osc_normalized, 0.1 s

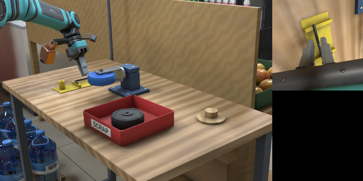R 452 527 42, 19 -46 -87, 34 -80 50, 15. Camera 330 -959 481, 21 92 -34, 97 -23 -4

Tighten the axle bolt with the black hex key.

[0.006, -0.012, -0.025, 0.000, 0.000, 0.000, 0.73]
